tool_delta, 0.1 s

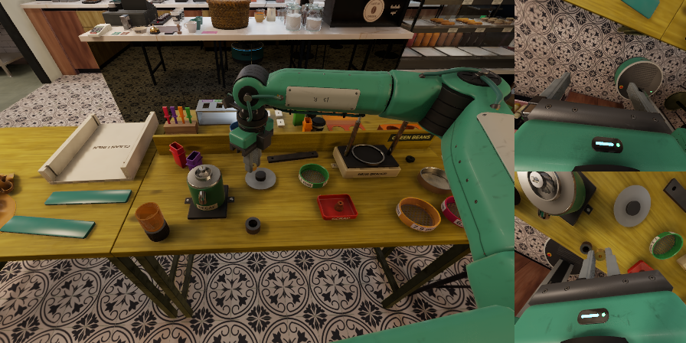R -12 397 437, -1 100 0, 62 1 79, 20. L -616 303 140, 0 100 0, 99 0 17, 110. Base. Head -10 44. Camera 577, 0 70 72, 100 0 0

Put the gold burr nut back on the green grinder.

R537480489500500495480 L500500500500500500500 B500500500 E501500
